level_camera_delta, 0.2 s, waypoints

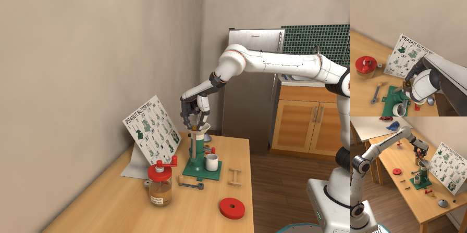R 71 329 796, 0 100 0, -84 0 54, 8, tips 20 45 176, 25 84 178, 9 64 89, -14 60 80, -31 60 72. Base. Camera 568, 0 34 94, 100 1 0

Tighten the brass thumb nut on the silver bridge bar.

R500500500500500500492t508526492i503474489m500500500r500500500l501500500 B500500500
